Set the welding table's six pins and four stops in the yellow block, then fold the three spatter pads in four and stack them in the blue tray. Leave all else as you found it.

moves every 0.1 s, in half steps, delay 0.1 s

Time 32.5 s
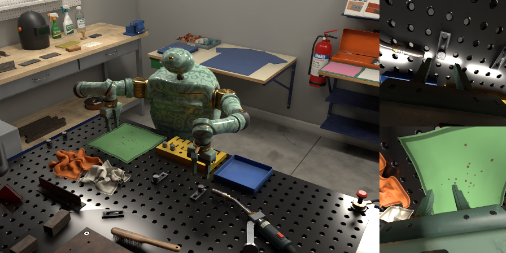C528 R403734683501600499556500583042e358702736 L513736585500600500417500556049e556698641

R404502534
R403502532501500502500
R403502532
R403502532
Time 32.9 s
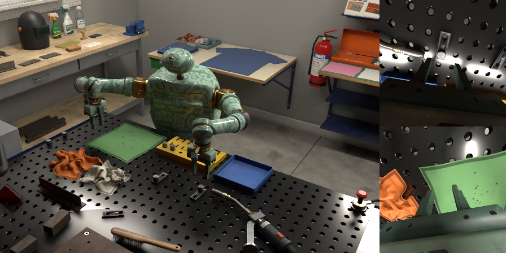C528 R383734690501600499556500583042e355702754 L513736585500600500417500556049e556698641

R403502532
R403502532
R405502531
R403508532502500503500
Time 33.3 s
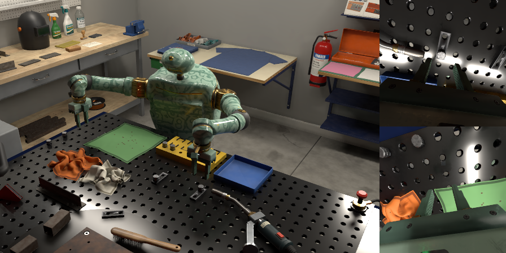C528 R362734696501600499556500583042e355704765 L513736585500600500417500556049e556698641

R408518529
R421532524
R438542516501500502500
R455538511
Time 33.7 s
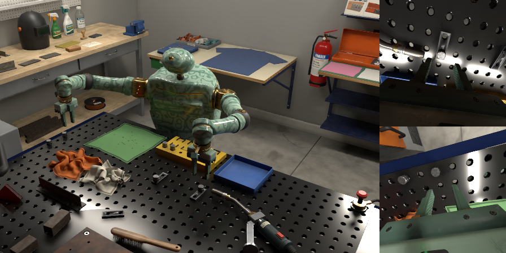C528 R344738702501600500556500583042e356705771 L513736585500600500417500556049e556698641

R472528507
hold
R497502502
hold
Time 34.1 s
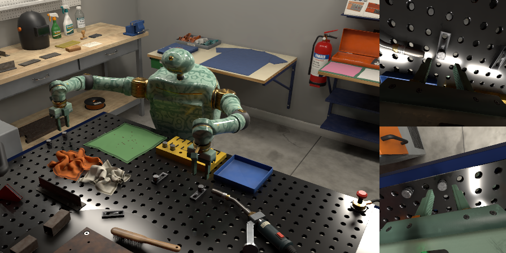C528 R337744704500600500556500583042e356706772 L513736585500600500417500556049e556698641

hold
R500506500
R502514499
R502524499
R502528499
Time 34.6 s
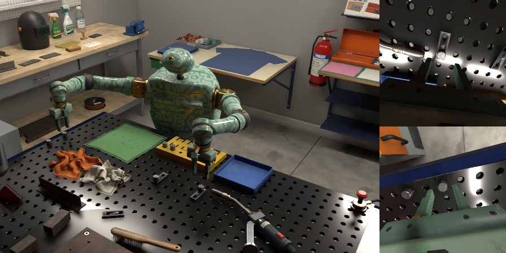C528 R337746703500600500556500583042e356706772 L513736585500600500417500556049e556698641

R500530500
R501530502
R501526502
R501516502
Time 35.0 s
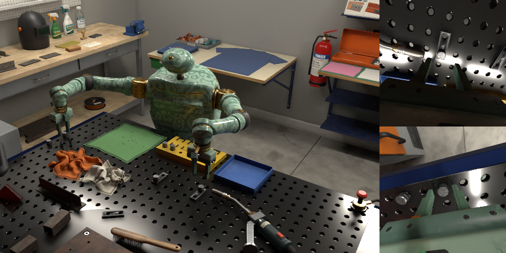C528 R337752703500600500556500583042e356707773 L513736585500600500417500556049e556698641

R501508502
hold
hold
R500498500500500500470
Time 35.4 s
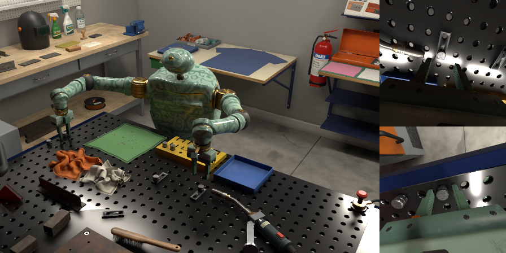C528 R337755703500600500556500583042e356708773 L513736585500600500417500556049e556698641

hold
hold
hold
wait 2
R500494500
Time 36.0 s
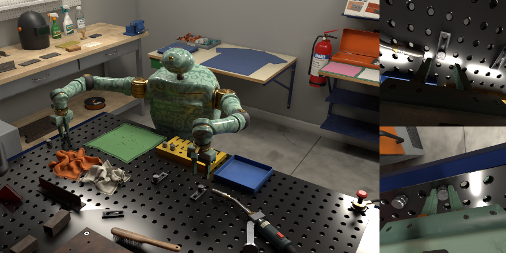C528 R337755703500600500556500583025e356708773 L513736585500600500417500556049e556698641

R500488500
R501482502
R501476502
R501472502
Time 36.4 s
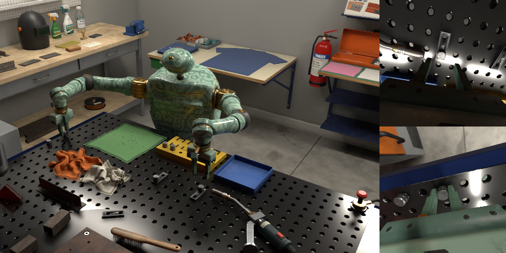C528 R337752703500600500556500583025e356707773 L513736585500600500417500556049e556698641

R500470500
R500466500
R501464502
R501462502
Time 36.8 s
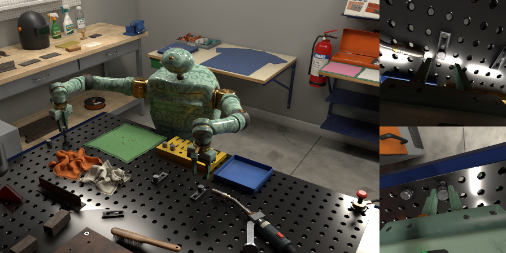C528 R337746703500600500556500583025e356707772 L513736585500600500417500556049e556698641

R502458499
R508444498
R520434495
R549448485
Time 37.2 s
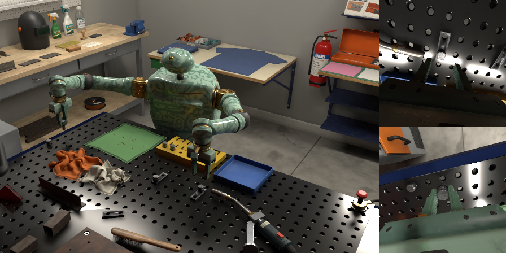C528 R338736703500600500556500583025e356705770 L513736585500600500417500556049e556698641

R578470474
R594488470
R598494469
R599498471499500498500e498490469
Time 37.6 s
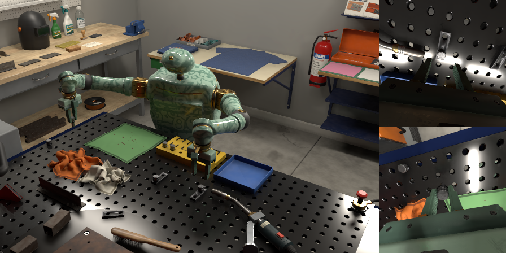C528 R354730697499600500556500583025e355703765 L513736585500600500417500556049e556698641

R601498470
R600496468
R600498468
R600498468
